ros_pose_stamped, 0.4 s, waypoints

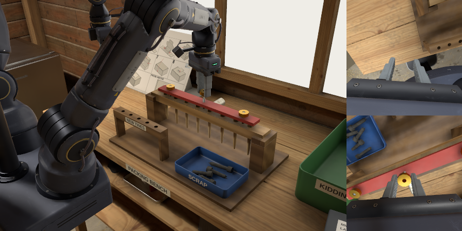R 523 -227 1038, 0 0 -100, 31 95 0, 29. L 406 115 1101, 0 0 -100, -40 -92 0, 40. Base. Camera -239 -841 1492, 62 62 -48, 69 -72 -4
right_pose: {position: {x: 0.5232, y: -0.2270, z: 1.0381}, orientation: {x: -0.157, y: -0.988, z: 0.002, w: 0.000}}
right_gripper: {position: 0.0286}
left_pose: {position: {x: 0.4060, y: 0.1154, z: 1.1013}, orientation: {x: 0.979, y: -0.202, z: 0.002, w: 0.001}}
left_gripper: {position: 0.0400}
base: {forward: 0.0000, left: 0.0000, turn_left: 0.000}

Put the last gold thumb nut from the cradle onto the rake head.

right_pose: {position: {x: 0.5232, y: -0.2273, z: 1.0242}, orientation: {x: -0.161, y: -0.987, z: 0.000, w: 0.001}}
right_gripper: {position: 0.0185}
left_pose: {position: {x: 0.4062, y: 0.1147, z: 1.1017}, orientation: {x: 0.979, y: -0.204, z: 0.001, w: 0.000}}
base: {forward: -0.0001, left: 0.0001, turn_left: 0.000}
